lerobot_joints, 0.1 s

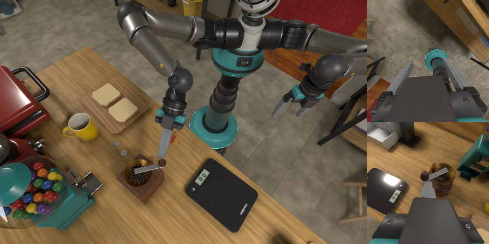R joints -28 118 33 115 70 -62 73, 490 -342 175, 66 -26 -71, -35 -94 2, 0. L joints 110 40 -85 112 111 -101 74, 344 103 160, 0 0 -100, 0 -100 0, 80. Torso joints 204. Camera 701 -304 746, -49 5 -87, 4 100 3
{"right_j1.pos": -28.3, "right_j2.pos": 118.5, "right_j3.pos": 32.8, "right_j4.pos": 115.2, "right_j5.pos": 69.6, "right_j6.pos": -61.9, "right_j7.pos": 72.6, "right_grip.pos": 0, "left_j1.pos": 109.9, "left_j2.pos": 40.5, "left_j3.pos": -85.3, "left_j4.pos": 111.5, "left_j5.pos": 110.8, "left_j6.pos": -100.5, "left_j7.pos": 73.6, "left_grip.pos": 100, "t1.pos": 203.5}

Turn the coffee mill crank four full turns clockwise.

{"right_j1.pos": -37.9, "right_j2.pos": 128.3, "right_j3.pos": 36.4, "right_j4.pos": 102.4, "right_j5.pos": 73.7, "right_j6.pos": -55.0, "right_j7.pos": 71.6, "right_grip.pos": 0, "left_j1.pos": 109.8, "left_j2.pos": 40.5, "left_j3.pos": -85.3, "left_j4.pos": 111.6, "left_j5.pos": 110.7, "left_j6.pos": -100.4, "left_j7.pos": 73.6, "left_grip.pos": 100, "t1.pos": 204.4}
